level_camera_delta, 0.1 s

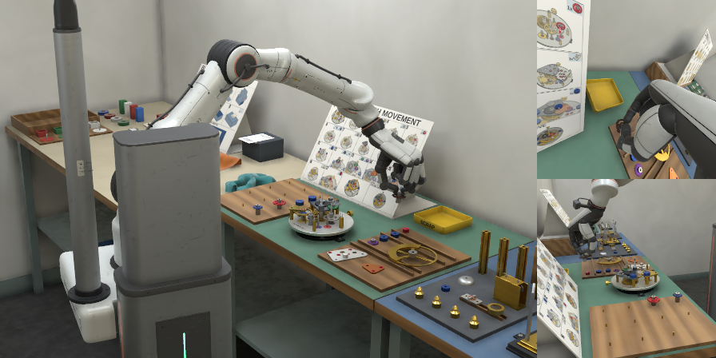R 359 767 2021, -2 100 -2, 95 1 -30, 0, tips 24 52 155, 26 77 158, 10 64 89, -14 61 80, -32 60 72. Base. Camera 872, 0 34 94, 100 0 0

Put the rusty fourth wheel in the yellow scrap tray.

R560516514502487498501t502510495i502489494m500499501r500500500l501500500 B500500500
